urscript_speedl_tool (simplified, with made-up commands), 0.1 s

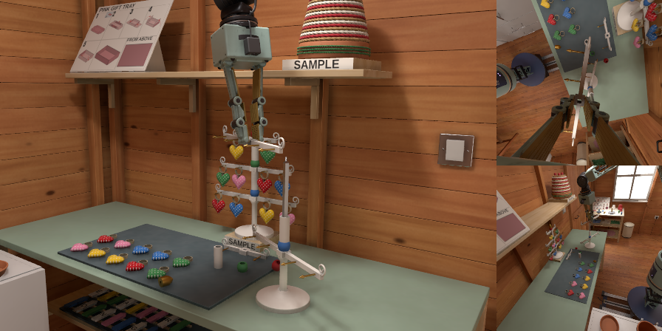R 5 107 1048, 11 97 -22, 87 1 49, 25. Base. Camera 510, 0 17 99, 100 -1 0

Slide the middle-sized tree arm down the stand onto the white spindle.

speedl(in_tool([-0.127, 0.132, 0.039, 0.05, 0.00, 0.11]), a=5)
rq_move(238)
set_base([0.000, 0.000, 0.00])
